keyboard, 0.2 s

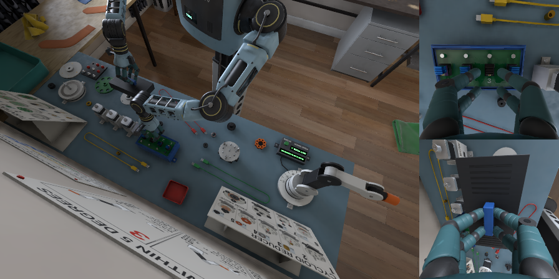R -382 703 624, -5 96 -28, 43 28 86, 9, tips 19 -13 129, 19 12 130, -19 12 130, -19 -13 130. L -273 813 383, -7 99 -16, -90 1 44, 27, tips 19 21 131, 19 -22 131, -19 -22 131, -19 22 131. Base. Camera 1684, 0 92 40, 100 0 0

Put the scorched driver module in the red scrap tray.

R> x9 thumb 0 -1 2 index 0 -1 -1 ring 0 -1 1 L> d1 f7
